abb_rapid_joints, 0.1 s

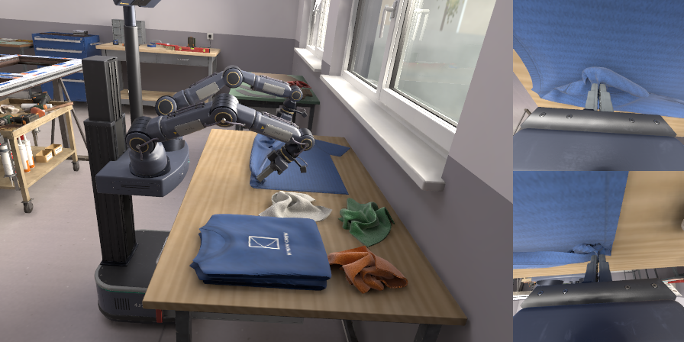R joints 2 65 5 46 -20 113 9, 511 -216 837, -67 0 -74, 0 -100 0, 3. L joints -5 61 -24 41 -1 94 -6, 595 271 855, -29 0 -96, 1 -100 0, 3. Torso joints 421. Base. Camera 475 -1457 1421, 1 91 -41, 100 1 7
T_ROB_R: MoveAbsJ [2.1,64.7,4.9,46.0,-19.5,112.9,8.9], vmax, fine, tool0;
T_ROB_R: g_MoveTo 3.2;
T_ROB_L: MoveAbsJ [-5.0,60.6,-23.8,41.4,-1.3,94.3,-6.1], vmax, fine, tool0;
T_ROB_L: g_MoveTo 3.4;
Set_torso [421.1];
Set_base [0.0,0.0,0.0];

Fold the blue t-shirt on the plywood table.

T_ROB_R: MoveAbsJ [1.6,62.5,4.9,48.2,-19.4,112.2,9.6], vmax, fine, tool0;
T_ROB_R: g_MoveTo 0.0;
T_ROB_L: MoveAbsJ [-7.0,55.7,-24.1,45.2,-2.0,94.5,-6.0], vmax, fine, tool0;
T_ROB_L: g_MoveTo 0.0;
